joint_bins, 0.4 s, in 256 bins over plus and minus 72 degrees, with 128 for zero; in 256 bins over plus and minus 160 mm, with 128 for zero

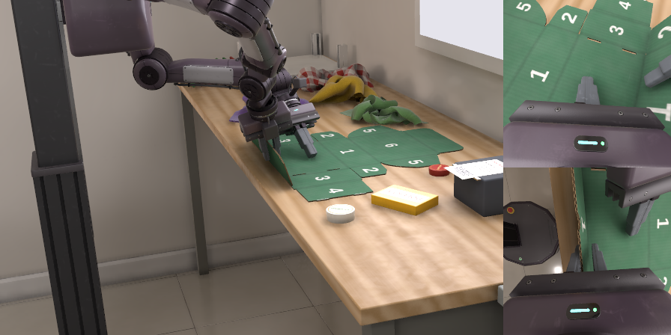R joints 72 56 -113 119 -33 -22 46, 371 -106 42, 19 38 -91, 98 -1 20, 17. L joints 13 6 -24 79 -56 -36 6, 477 -71 18, 20 -68 -71, -97 -26 -2, 0. Torso joints 840. Base. Camera -53 -1795 585, 21 93 -31, 97 -24 -7

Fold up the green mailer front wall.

131 120 133 116 112 149 139 0 128 128 128 129 128 128 128 0 128 128 128 128
